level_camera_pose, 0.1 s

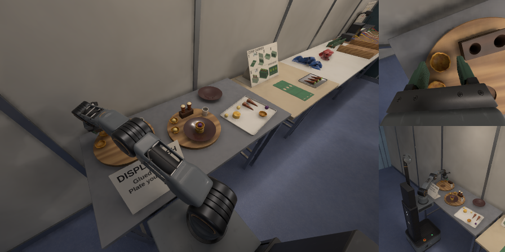R -482 580 525, -17 93 33, 89 0 46, 61. Base. Head -35 47. Camera 657, 0 73 68, 100 0 0
R380645381483593533589500546061 B500500500 E500500

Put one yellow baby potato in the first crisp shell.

R390637382485593534591500542044
